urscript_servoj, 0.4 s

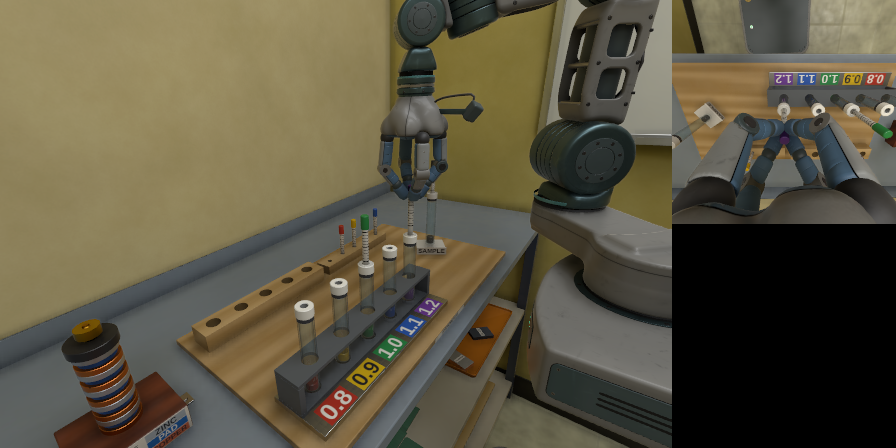R joints 47 -82 -11 119 0 71 -8, 397 34 253, 1 1 -100, 73 68 1, 7, tips 0 -13 157, 13 0 157, 0 13 157, -13 0 157. Torso joints 592. Base. Camera 131 575 424, 59 -72 -36, -78 -62 -6
servoj([0.8265, -1.4305, -0.1872, 2.0696, -0.0061, 1.2450, -0.1403])
rq_move(244)
set_thumb([0.000, -0.013, 0.157])
set_index([0.013, 0.000, 0.157])
set_middle([0.000, 0.013, 0.157])
set_ring([-0.013, 0.000, 0.157])
set_torso([0.592])
set_base([0.000, 0.000, 0.0000])

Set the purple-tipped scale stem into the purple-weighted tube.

servoj([0.8284, -1.4327, -0.1765, 2.0978, -0.0059, 1.2066, -0.1400])
rq_move(255)
set_thumb([0.000, 0.000, 0.150])
set_index([-0.006, 0.000, 0.145])
set_middle([0.000, -0.006, 0.145])
set_ring([0.007, 0.000, 0.145])
set_base([0.000, 0.000, -0.0002])
